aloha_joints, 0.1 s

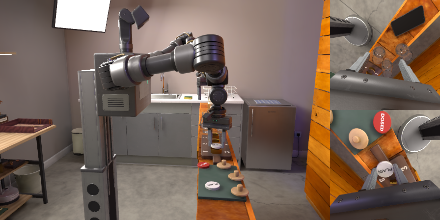R joints 104 22 -114 113 -68 5 109, 472 -161 1070, 0 -1 -100, -94 34 0, 45. L joints 128 44 -121 124 -73 20 100, 439 310 1198, 0 0 -100, 91 41 0, 82. Torso joints 882. Base. Camera 399 -1245 1431, -13 97 -19, 99 13 -1
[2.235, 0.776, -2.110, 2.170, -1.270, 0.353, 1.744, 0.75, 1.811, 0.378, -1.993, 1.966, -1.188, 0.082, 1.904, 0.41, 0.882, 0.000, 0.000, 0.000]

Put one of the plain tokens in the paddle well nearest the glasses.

[2.235, 0.776, -2.110, 2.172, -1.269, 0.353, 1.747, 0.75, 1.800, 0.229, -1.965, 1.886, -1.181, 0.111, 1.896, 0.32, 0.882, 0.000, 0.000, 0.000]
